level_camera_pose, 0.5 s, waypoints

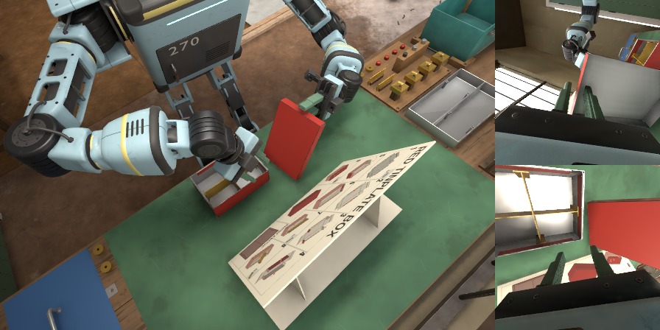R -36 617 347, 39 91 13, 60 -36 71, 48. L 82 550 462, -67 -32 -67, -23 95 -23, 24. Base. Camera 725, -8 86 50, 100 10 0
R491654337539591513560464571048 L520637366433468433477595477024 B500500500

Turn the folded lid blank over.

L527640372429495429496600497050
